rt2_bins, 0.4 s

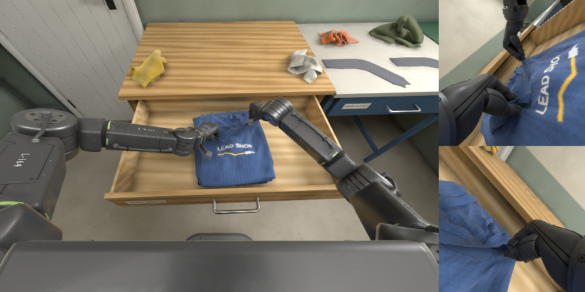R 605 -138 96, 14 3 -99, 96 23 14, 0, tips 12 34 105, 18 45 106, 4 36 105, -11 38 102, -24 40 92. L 525 14 75, 25 -19 -95, -79 53 -32, 0, tips 13 -30 106, 19 -43 106, 4 -43 108, -11 -39 103, -23 -40 92. Base. Head 0 57. Camera 124 0 638, 54 0 -84, 0 -100 0

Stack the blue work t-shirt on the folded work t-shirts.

0 134 129 133 128 128 128 255 128 128 128 128 128 128 128 128 128 128 128 128 128 128 128 142 140 146 128 142 146 255 128 128 128 128 128 128 128 128 128 128 128 128 128 128 128 128 128 128 128 128
